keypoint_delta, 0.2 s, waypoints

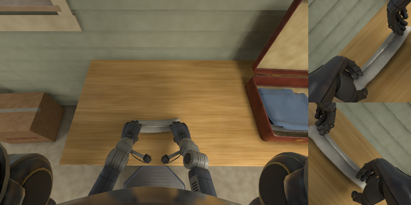R 103 715 228, 0 97 25, -26 -24 93, 32, tips 14 24 124, 21 70 125, 4 71 125, -12 71 122, -28 72 109. L -87 711 231, 0 96 26, -25 26 -93, 31, tips 14 -24 124, 21 -70 125, 4 -70 125, -13 -70 122, -28 -73 109. Base. Head 1 60. Camera 1561, 0 87 50, 100 0 0

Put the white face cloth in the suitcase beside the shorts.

R499498499502500500500497508t501499500i500501500m500501500r500501500l500502500 L500498500500502497502499505t501501500i500499500m500499500r500498500l501500500 E500499
